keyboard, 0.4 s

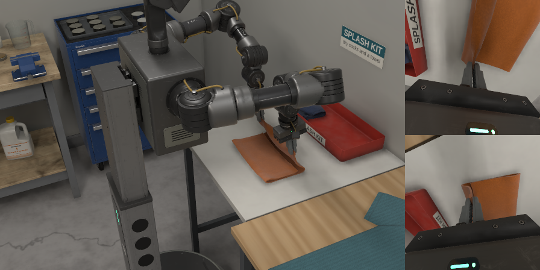R 283 1043 1429, 16 98 6, -91 17 -37, 4. L 189 1044 1664, 16 98 6, -91 18 -37, 4. Base. Camera 1990, -3 56 83, 100 5 0

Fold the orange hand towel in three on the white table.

R> a52 f36 s20 i3 l6 x4 L> a52 f36 s20 i2 l6 x4
